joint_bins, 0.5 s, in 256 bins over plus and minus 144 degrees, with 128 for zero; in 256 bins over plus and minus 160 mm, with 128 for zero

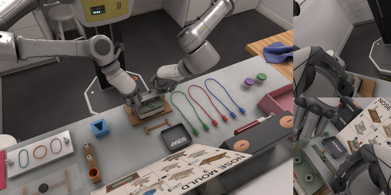R joints 83 56 -91 128 44 -61 82, 591 -73 116, -1 0 -100, 92 39 -1, 34, tips 15 26 134, 26 75 136, 7 76 135, -11 44 71. L joints 82 47 -74 92 127 -75 -76, 591 78 116, 1 -1 -100, 66 75 0, 34, tips 14 -25 134, 26 -75 135, 7 -76 135, -11 -44 71. Torso joints 679. Base. Camera 1002 -200 716, -53 26 -81, 42 91 1

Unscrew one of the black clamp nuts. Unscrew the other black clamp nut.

130 117 131 125 138 98 165 57 129 132 128 128 122 128 128 123 128 128 128 128 130 118 128 119 125 104 97 56 129 122 128 128 131 128 128 133 128 128 128 128 128 128 128 128
